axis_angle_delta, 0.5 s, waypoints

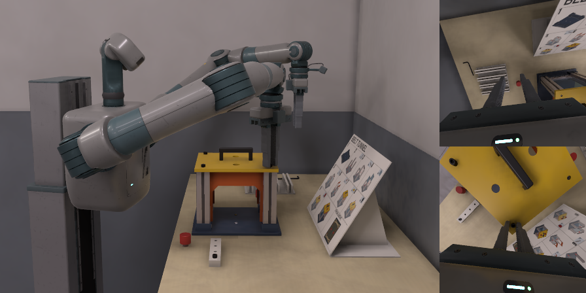R 517 70 220, 0 0 -100, 62 79 0, 20. L 565 450 278, 0 0 -100, 21 -98 0, 42. Base. Camera 720 -1487 580, -22 96 -20, 97 22 0

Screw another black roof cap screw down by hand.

right position: 0.0 0.1 0.0; rotation: 0.00 0.00 1.00 71.1
left position: 0.0 0.0 0.0
base: 0.0 0.0 0.0
